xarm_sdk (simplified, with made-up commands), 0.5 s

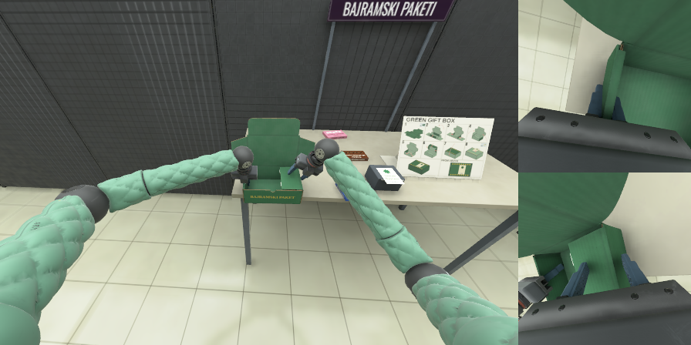R 812 -228 87, 39 34 -85, -12 -90 -42, 60. L 842 3 24, 33 -4 -94, -12 -99 0, 9. Base. Camera 148 -8 644, 78 -6 -63, -7 -100 0
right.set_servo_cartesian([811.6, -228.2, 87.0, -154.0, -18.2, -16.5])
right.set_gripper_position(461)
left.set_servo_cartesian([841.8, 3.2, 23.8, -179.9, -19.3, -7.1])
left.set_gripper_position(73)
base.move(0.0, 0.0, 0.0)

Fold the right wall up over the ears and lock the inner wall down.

right.set_servo_cartesian([812.2, -222.8, 69.6, -177.0, -20.0, -8.9])
right.set_gripper_position(363)
left.set_servo_cartesian([841.8, 3.7, 18.1, -180.1, -20.0, -7.5])
left.set_gripper_position(38)
base.move(-0.1, 0.0, 0.0)
